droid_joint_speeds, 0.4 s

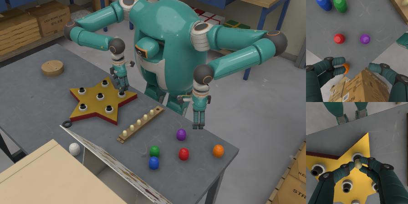R joints 83 37 -67 122 82 -95 22, 318 -25 77, 0 2 -100, 22 97 1, 9, tips 0 -13 144, 12 13 146, -12 12 145. L joints 88 111 -83 124 -76 78 -109, 319 419 143, -2 0 -100, -77 -64 2, 48, tips 0 33 129, 12 -32 131, -12 -32 131. Torso joints 479. Base. Camera 1048 807 948, -57 -49 -66, -66 75 1

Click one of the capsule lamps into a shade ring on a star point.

[0.27, -0.17, 0.17, -0.16, 0.29, -0.15, 0.11, 0.83, 0.000, -0.019, 0.001, 0.000, 0.017, 0.000, 0.000, 0.020, 0.000, -0.01, 0.00, -0.01, -0.01, 0.00, 0.00, -0.01, 0.62, 0.000, 0.000, 0.000, 0.000, 0.000, 0.000, 0.000, 0.000, 0.000, 0.001, 0.000, 0.000, 0.000]
